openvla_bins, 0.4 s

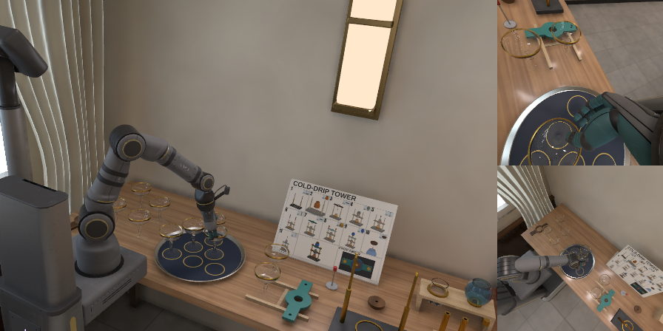R -122 238 1561, 10 51 86, 4 86 -51, 21, tips 13 23 104, 17 56 105, 3 55 105. Base. Camera 977, 8 -92 -39

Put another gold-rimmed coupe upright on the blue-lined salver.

81 89 165 118 90 116 66 128 128 128 128 128 128 128 128 128 128 128 128
